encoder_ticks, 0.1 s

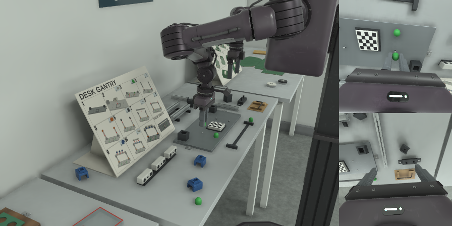R joints 75 85 -87 115 -80 -6 120, 368 -390 949, 0 1 -100, 0 -100 -1, 110. L joints 75 15 -106 99 -72 -18 -7, 360 12 842, 0 0 -100, 0 100 0, 18. Torso joints 797. Base. Camera -75 1174 1399, 42 -82 -39, -89 -46 2
2904,3011,1058,3353,1141,1980,3409,110,2897,2221,839,3172,1227,1843,1968,18,797,0,0,2048

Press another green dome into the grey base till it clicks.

2904,3011,1058,3353,1141,1980,3409,110,2892,2220,835,3163,1234,1841,1960,0,797,0,0,2048
